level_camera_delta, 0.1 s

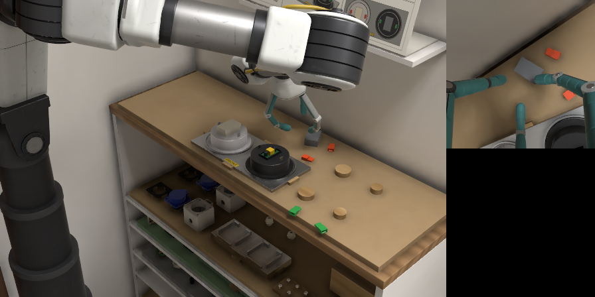R 167 756 1260, 24 88 41, -28 47 -84, 48, tips 0 -31 200, 26 15 199, -26 15 199. Base. Camera 1688, -1 55 84, 100 2 0

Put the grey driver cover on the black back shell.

R532506510506494494501t500500500i500500500m500500500 B500500500
